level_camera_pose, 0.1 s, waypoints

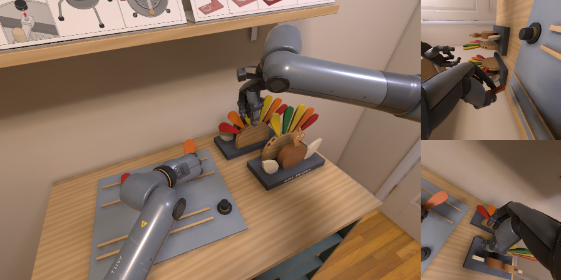R 99 337 501, 1 99 -16, -27 16 95, 37, tips 17 20 123, 26 73 124, 6 74 125, -13 40 66. L -96 467 434, -18 59 78, -94 14 -32, 0, tips 15 -37 123, 25 -59 124, 6 -45 64, -13 -42 56. Camera 592, -3 64 77, 100 5 0
R525584375501599484473516595037t500500500i500500500m500500500r500500500 L476617359482559578406514468000t500500500i500500500m500500500r500500500

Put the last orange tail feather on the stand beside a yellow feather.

R514583370482592466482531593036i500499500 L486611352487537592402509483000t506485495i499515494
